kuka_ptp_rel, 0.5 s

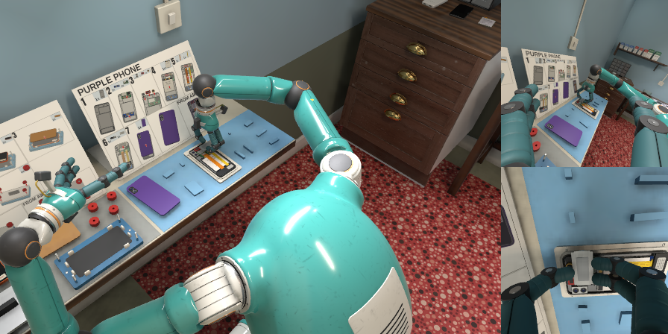R joints 118 60 -62 94 96 -102 -118, 552 -140 24, -2 1 -100, -100 -1 2, 21, tips 0 -21 130, 12 17 131, -12 17 131. L joints 59 63 44 115 119 -79 96, 448 269 290, 42 -91 -7, -85 -42 31, 126, tips 0 75 145, 12 -74 147, -12 -74 147. Torso joints 264. Base. Camera -226 504 967, 47 -52 -72, -71 -70 4

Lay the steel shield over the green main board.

R: PTP_REL {A1 0.12, A2 -1.74, A3 -0.32, A4 -0.51, A5 -0.57, A6 0.10, A7 1.62}
R: GRIP(6.2)
L: PTP_REL {A1 -0.01, A2 -0.03, A3 0.04, A4 -0.07, A5 0.01, A6 -0.06, A7 -0.05}
